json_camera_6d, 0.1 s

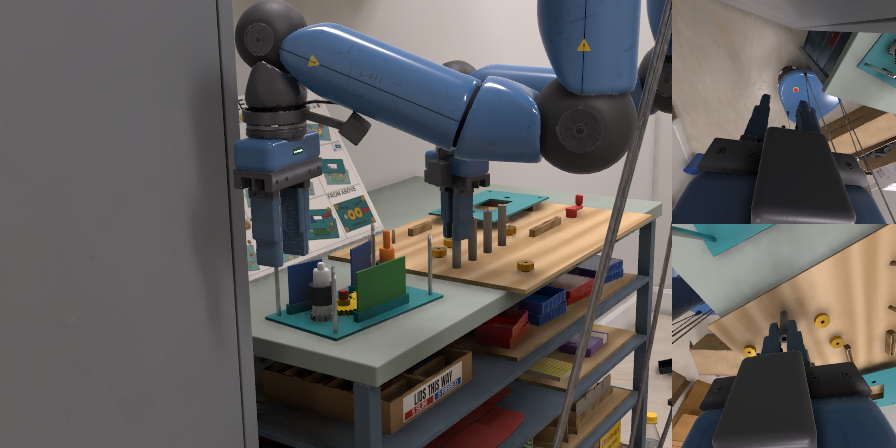R 187 10 1507, 4 97 24, -59 -18 79, 13. L -57 27 1042, 4 97 24, 51 -23 83, 39. Base. Camera 451, -4 -97 -24
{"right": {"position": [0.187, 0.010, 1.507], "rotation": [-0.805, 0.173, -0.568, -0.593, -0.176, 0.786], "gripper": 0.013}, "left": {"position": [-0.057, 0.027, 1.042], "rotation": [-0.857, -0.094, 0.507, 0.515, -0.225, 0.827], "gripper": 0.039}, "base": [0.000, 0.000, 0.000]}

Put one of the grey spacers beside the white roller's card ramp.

{"right": {"position": [0.187, 0.009, 1.507], "rotation": [-0.804, 0.173, -0.569, -0.594, -0.176, 0.785], "gripper": 0.009}, "left": {"position": [-0.057, 0.027, 1.042], "rotation": [-0.857, -0.094, 0.507, 0.515, -0.225, 0.827], "gripper": 0.039}, "base": [0.000, 0.000, 0.000]}
